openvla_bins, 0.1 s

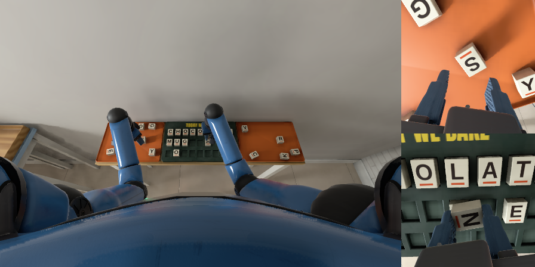R 54 18 842, 0 47 88, 99 -14 7, 37. L -343 33 846, 1 46 89, 81 51 -27, 50. Base. Head 0 62. Camera 821, 0 -47 -88

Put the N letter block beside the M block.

107 134 124 127 112 98 0 114 132 125 128 120 110 136 128 128 128 128 128
